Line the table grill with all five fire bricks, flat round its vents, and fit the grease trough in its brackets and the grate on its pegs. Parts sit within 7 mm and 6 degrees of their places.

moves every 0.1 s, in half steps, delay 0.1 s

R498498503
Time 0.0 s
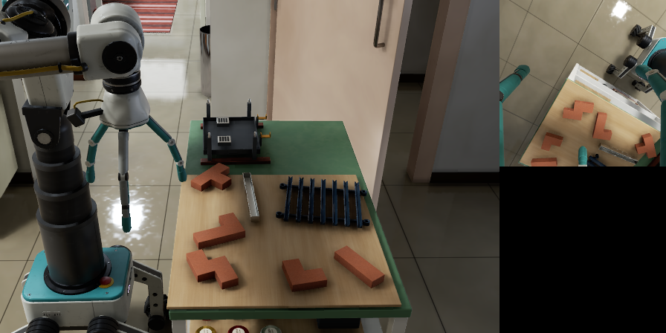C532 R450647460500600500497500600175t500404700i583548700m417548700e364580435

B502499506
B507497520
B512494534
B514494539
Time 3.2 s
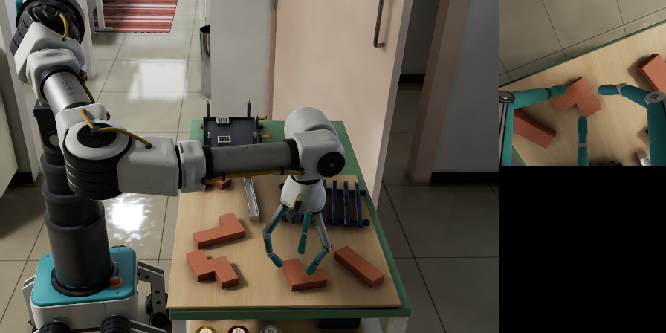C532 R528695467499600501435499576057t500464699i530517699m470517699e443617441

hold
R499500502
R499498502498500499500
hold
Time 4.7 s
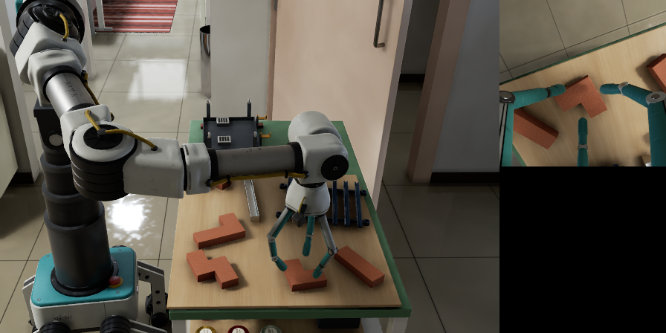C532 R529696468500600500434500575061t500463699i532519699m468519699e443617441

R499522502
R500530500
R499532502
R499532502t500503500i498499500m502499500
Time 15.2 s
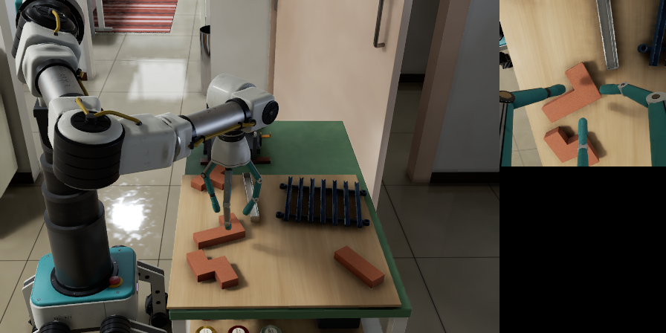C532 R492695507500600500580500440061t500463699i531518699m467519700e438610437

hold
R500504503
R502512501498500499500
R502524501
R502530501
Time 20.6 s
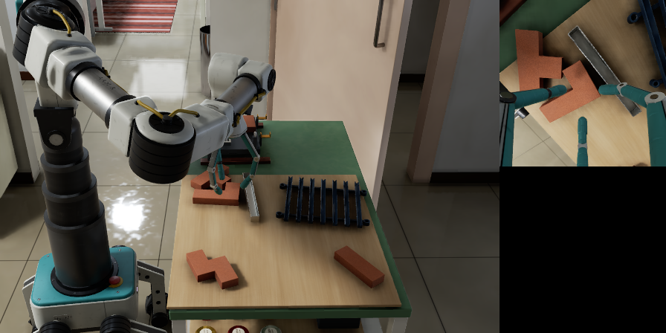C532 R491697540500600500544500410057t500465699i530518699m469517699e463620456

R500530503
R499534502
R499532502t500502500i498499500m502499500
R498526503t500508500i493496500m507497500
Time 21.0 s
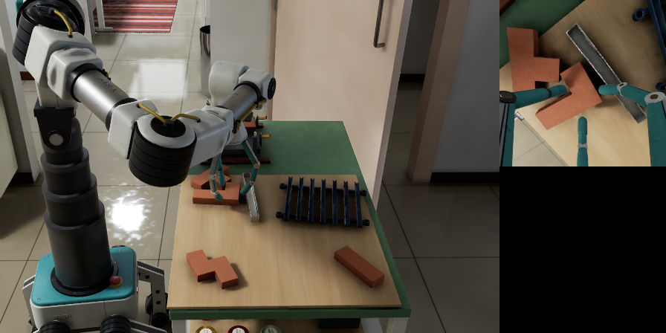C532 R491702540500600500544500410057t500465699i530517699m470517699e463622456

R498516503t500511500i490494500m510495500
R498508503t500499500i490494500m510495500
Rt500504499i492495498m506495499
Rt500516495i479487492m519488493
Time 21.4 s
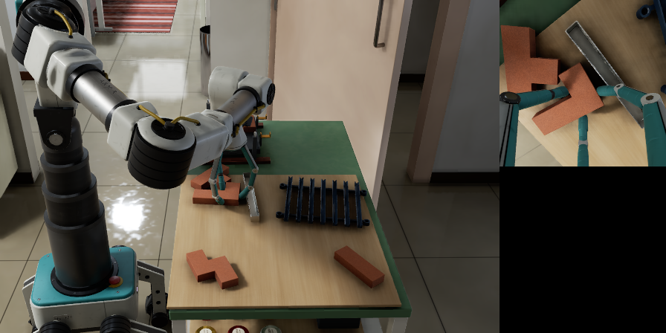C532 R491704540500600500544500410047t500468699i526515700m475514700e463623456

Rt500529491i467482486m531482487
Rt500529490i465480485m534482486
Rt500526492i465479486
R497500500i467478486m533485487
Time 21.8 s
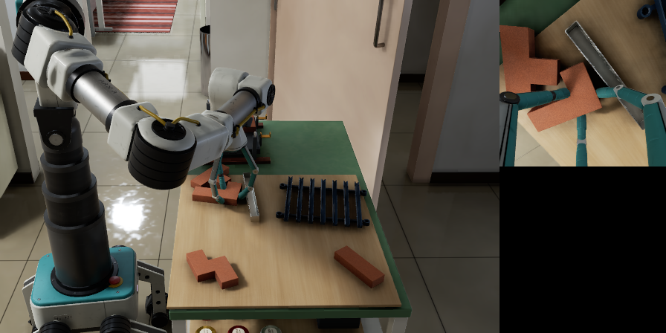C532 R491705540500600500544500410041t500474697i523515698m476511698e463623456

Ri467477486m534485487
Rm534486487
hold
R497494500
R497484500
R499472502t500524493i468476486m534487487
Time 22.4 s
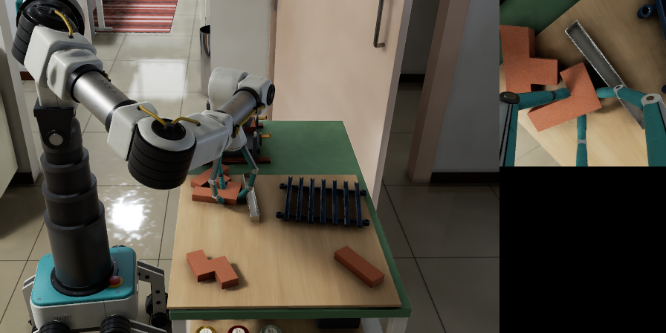C532 R491704540500600500544500410041t500474698i524515698m477512698e463623456

R499456502
R498452503
R499456502
R499470502499500502500
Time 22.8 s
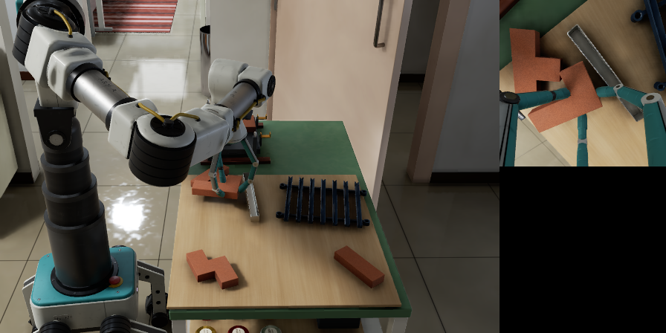C532 R491698540500600500544500410041t500474698i524514698m478512698e463621456

R499482502
hold
Rm534487487
hold
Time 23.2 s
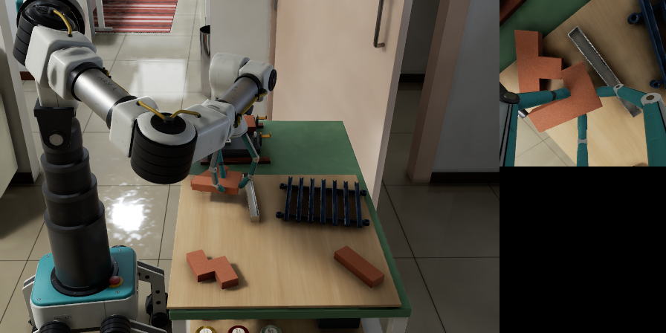C532 R491696540500600500544500410041t500474698i525514698m478512698e464620456

hold
hold
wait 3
R497490500
R498478503
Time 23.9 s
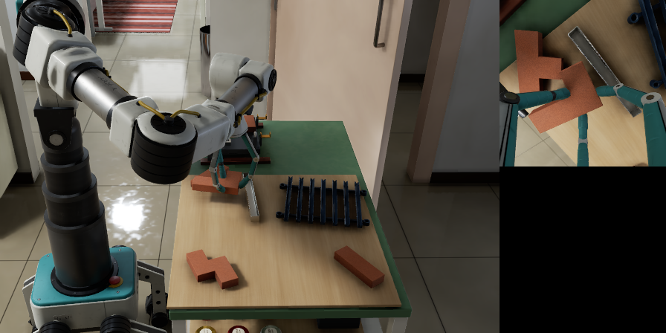C532 R491696540500600500544500410041t500474698i525514699m478513698e464620456

R500452507e504478498
R501426521500498500500e517470508
R510406550500494500500
R517402583500492500500
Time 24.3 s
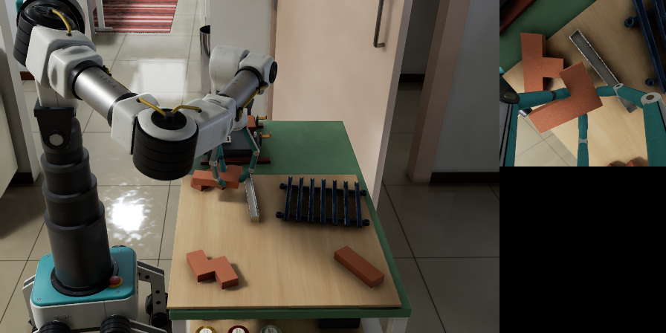C532 R491688542500600500544500410041t500474698i525514699m478513698e467616458

R527412619500488500500m533488487
R533430641500486500500
R533454654500484500500
R535478658500486500500
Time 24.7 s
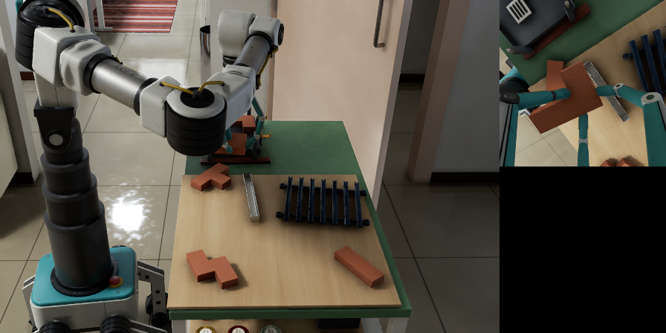C532 R496675561500600500550500414041t500474698i526514699m479514698e483614479

R533500654500486500500
R532516646501486498500t501523493i464479485m532486487
R526528618501488498500
R519534587501490498500
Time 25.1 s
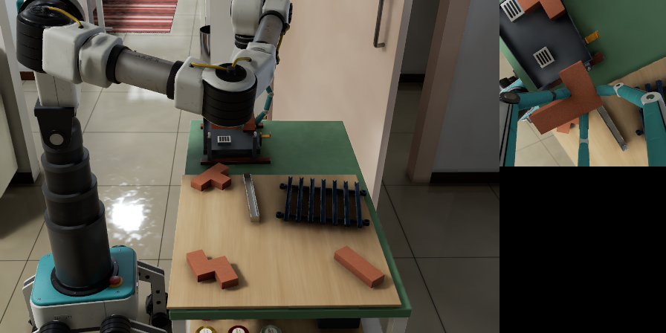C532 R502675587499600499558500418041t500474697i526514699m479514698e492615503

R510530550
R505518524t501523494m531486488
R500506507
hold
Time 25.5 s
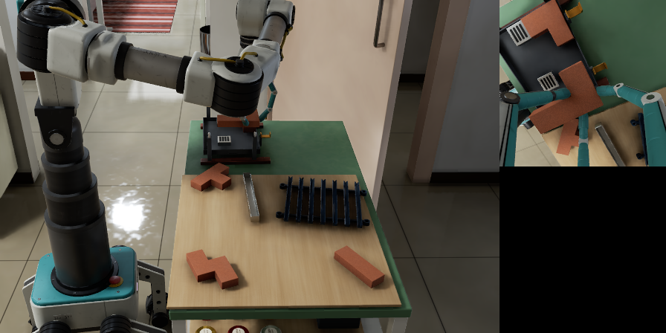C532 R505680596500600499560500420041t500474698i526514699m479513698e493617508

hold
hold
R498496503501500498500
hold
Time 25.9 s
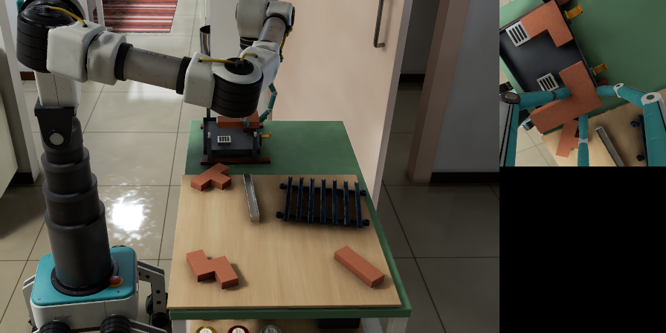C532 R505681596500600500560500420041t500474698i526514699m479513698e493617508

R498502503502502497500
R498510503
R498524503
R498536503
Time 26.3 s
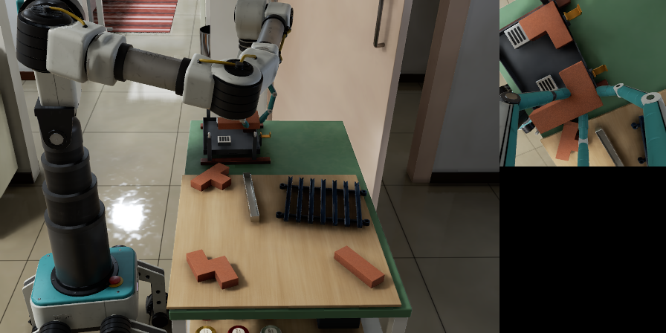C532 R505683596501600501559500420041t500474698i526514699m479513698e493618508

R498546503t501523493i464480485m530486488
R497548500
R497542500t501522493i463479484
R499534502503500500500
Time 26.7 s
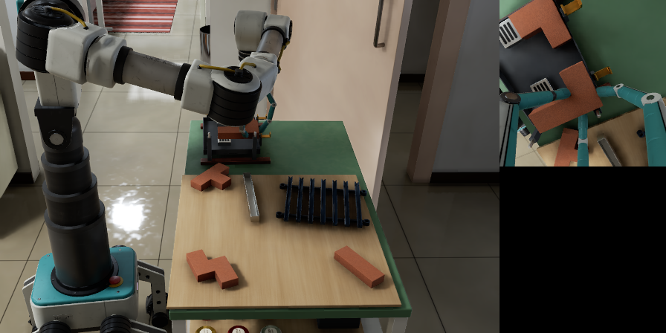C532 R505691596501600501560500420041t500474698i525515699m478513698e492622507

R496526502
R496520502t501522494i463478484m530487489
R496514502
R499514502
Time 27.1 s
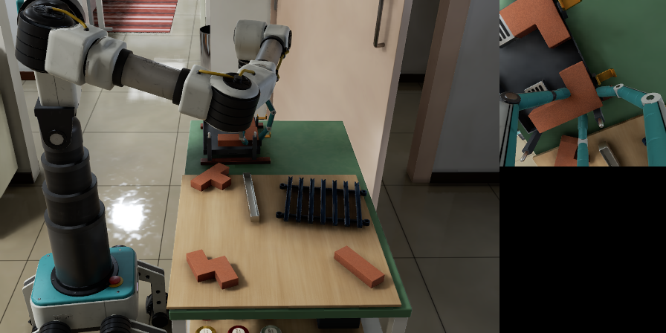C532 R505696596502600502560501420041t500474698i525515699m478513698e491625507

R499512502t501522494m530488489
R499510502t501522494
R496506502t501522494
Rt501522494
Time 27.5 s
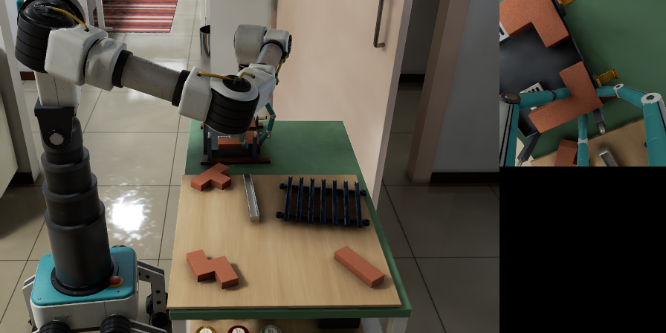C532 R505698596502600502560501420041t500474698i525515699m478513698e491626507

Rt501522494
R499494502t501522494
Rt501522493
Rt501522493
Rt501522494
R499498502t501517496i472483490m523491493
Rt500506499i490494498m508497498
R497500500t500499500i501500500m499500500
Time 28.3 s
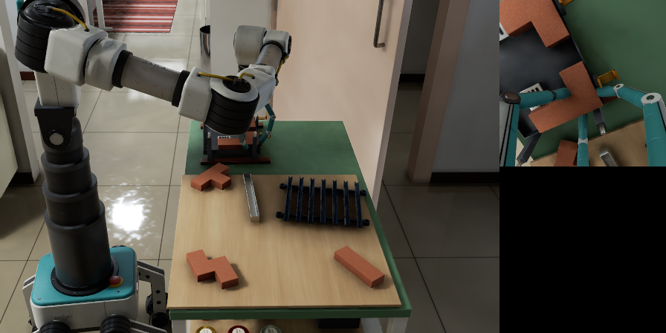C532 R505699596502600502560501420041t500473698i525515699m478513698e491626507

Rt500499500i501501500m499501500
Rt500499500i501501500m499501500
R497492500t500499499i501501499m498501500
R499480502t500497499i502501499m496502500
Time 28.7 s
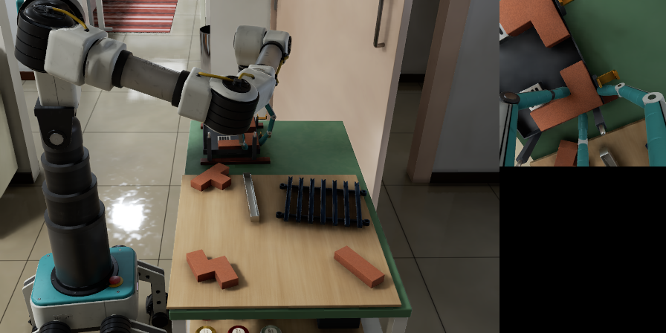C532 R505699596501600502560501420046t500471699i528516699m477514698e491626507

R499456502m496502500
R496430499498504499500t500497501i501501501m495502501
R485412483498512499500t500492501i506503501m492504501
R471406465499524502500t500486501i511506501m488507501
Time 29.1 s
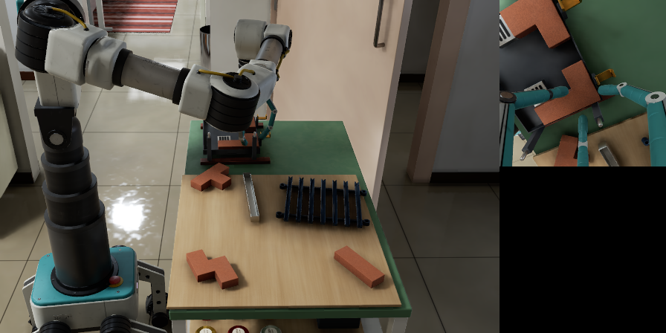C532 R505691596502600502559500419054t500467698i530517699m472516699e492621506

R449420435499544502500t500483501i514508500m485509500
R429442408499560502500t500482501i515509500m484509500
R414476389498574503500t500483500i515509500m484509500
R410506381498580503500
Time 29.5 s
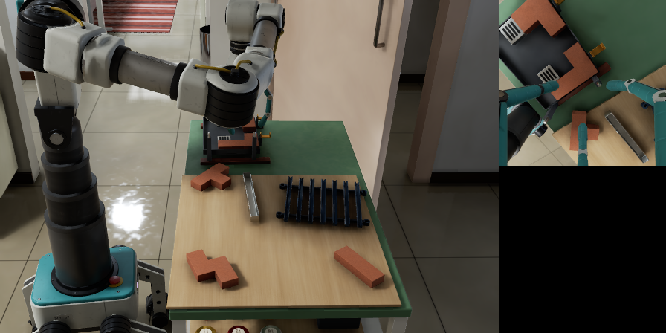C532 R496678584502600501536501407095t500446700i547527700m454527699e489618493

R415542387498576503500t500494500
R427566404498566503500
R447580434498546503500
R466578462499528502500
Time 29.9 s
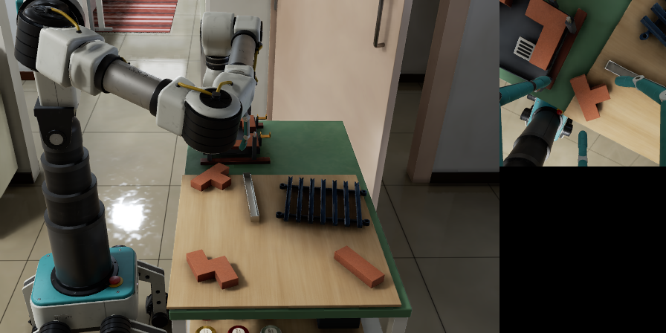C532 R482686565501600500494500400113t500437700i554531700m446531699e479624476

R484560485
R492538497
hold
hold
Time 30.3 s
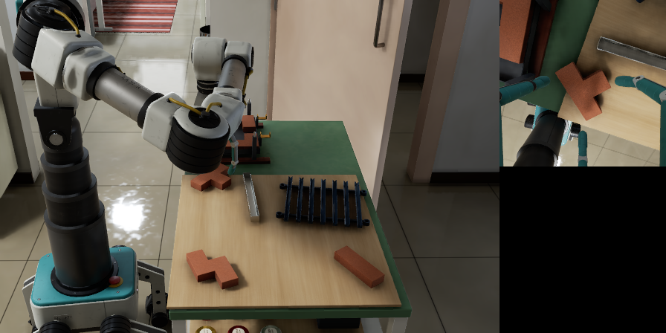C532 R480696562500600500485500401113t500437700i554531700m446531699e477627474

R499500502
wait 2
R499504504
R501510506e500498497
R501520506
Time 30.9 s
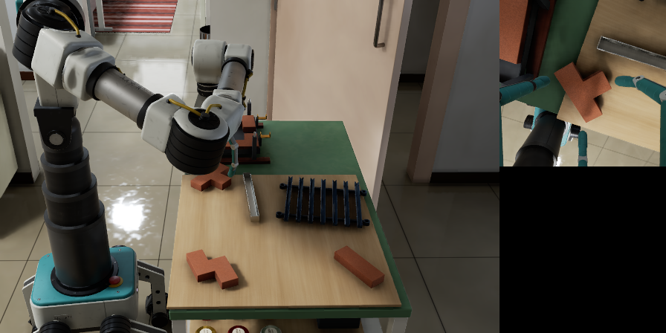C532 R480697562500600500485500401113t500437700i554531700m446531699e477628474

R502528504500502500500
R499532502
R499532502t500502500i498499500m503498500
R498524503t500505500i496498500m505497500
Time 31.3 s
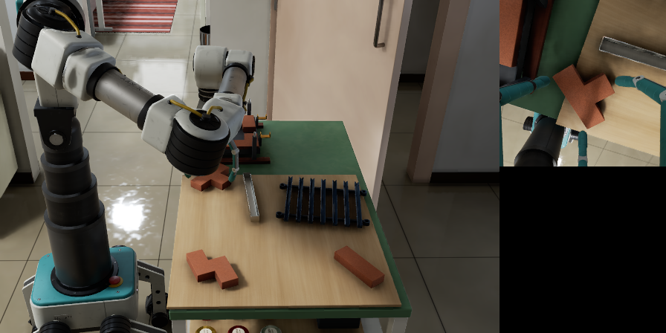C532 R480702563500600500485500401113t500437700i554531700m446531699e476629474

R498516503
Rt500505500i496497500m504498500
R497502500i497498500m504498500
Rt500508500i489494500m511494500
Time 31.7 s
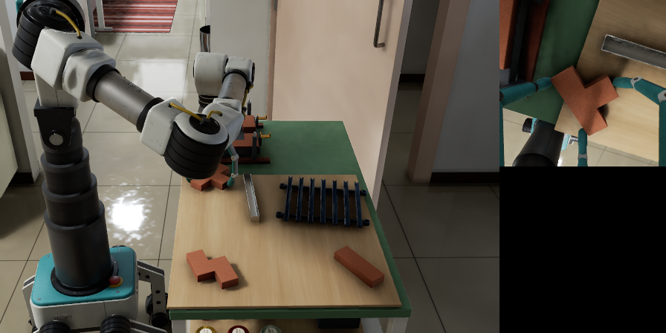C532 R480705563500600500485500401102t500442700i550529700m451528699e476630474

Rt500514499i482490499m518490499
Rt500514499i480489499m519489499
Rt500516499i477487498m520490498
R499498502t500515499i476485497m519493498
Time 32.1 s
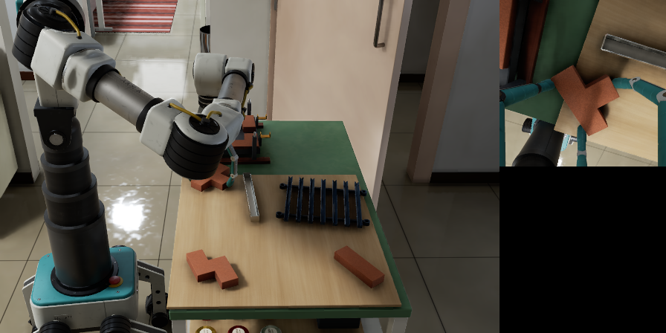C532 R480705563500600500485500401092t500448699i549528700m456522700e476630474

Rm519495498
Ri478486498
Rt500512499m519496498
hold
hold
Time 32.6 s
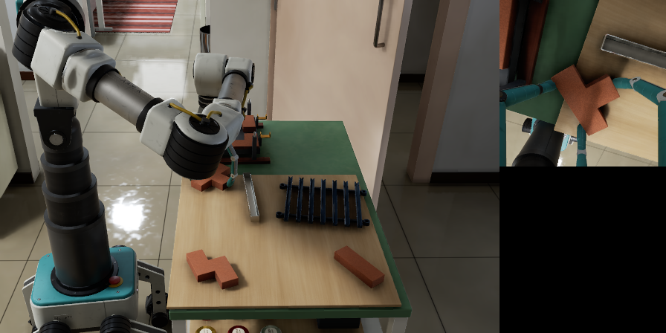C532 R480705563500600500485500401091t500450699i549528700m457523700e476630474

Ri477485498m520496498
hold
hold
Rt500513498i476487497m517491497
hold
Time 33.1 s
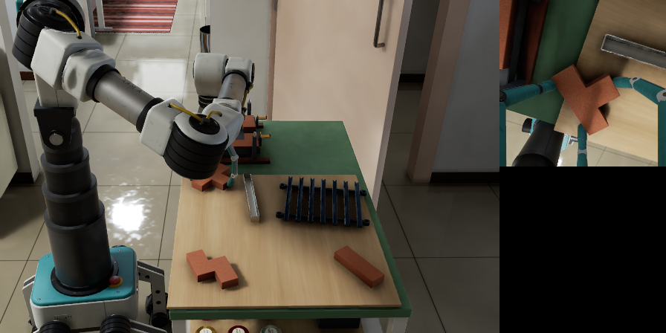C532 R480705563500600500485500401091t500450699i550528700m458523700e476630474

hold
Rt500512499i477485497m517495498
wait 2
R499490502i478484498m518497498
R499480502
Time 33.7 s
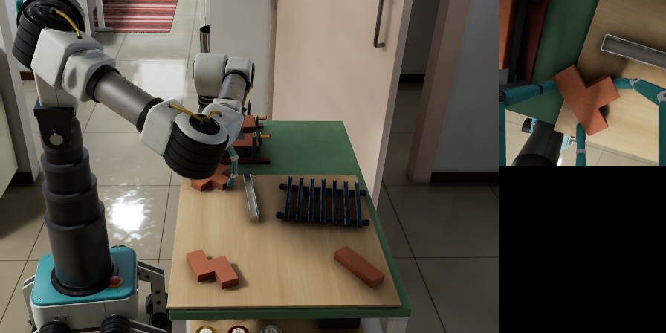C532 R480705563500600500485500401089t500451699i549529699m458520699e476630474

R499456502
R498432506500498500500i476486498m516493498
R503408520500492500500
R511398541500484500500
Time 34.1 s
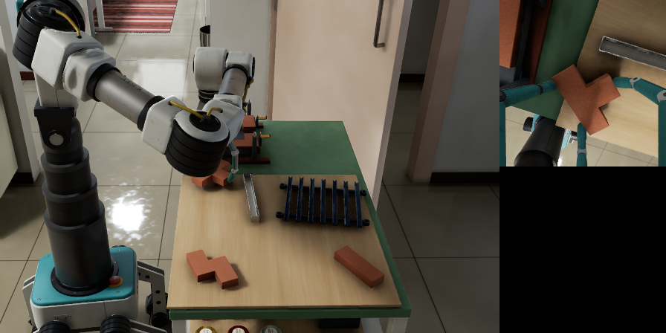C532 R480698563500600500485500401089t500451699i550529700m459521699e478627475

R522398577500468500500
R531406607500456500500
R538428632500446500500
R543452644500442500500
